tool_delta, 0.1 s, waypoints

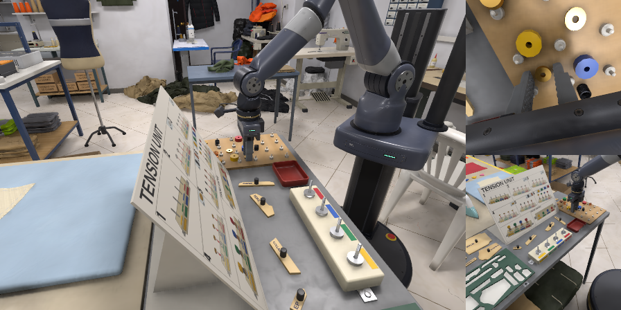R 40 397 693, 0 100 0, -15 0 99, 28. Base. Camera 419, -1 50 87, 100 2 0

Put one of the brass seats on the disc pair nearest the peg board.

R500500500500500500493 B500500500
